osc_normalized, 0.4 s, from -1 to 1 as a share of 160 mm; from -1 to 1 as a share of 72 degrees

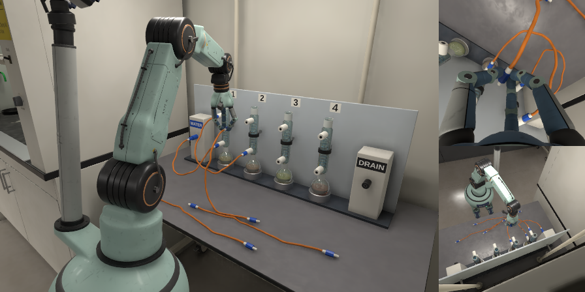R 506 151 290, 9 2 -100, -9 100 1, 7, tips 0 -24 145, 5 1 146, -4 1 146. Base. Camera -368 -545 629, 72 59 -35, 63 -77 -1

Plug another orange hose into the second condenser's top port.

[0.300, -0.128, 0.048, 0.000, 0.000, -0.056, 0.36, 0.000, 0.000, 0.000, 0.000, 0.000, 0.000, 0.000, 0.000, 0.000, 0.000, 0.000, 0.000]
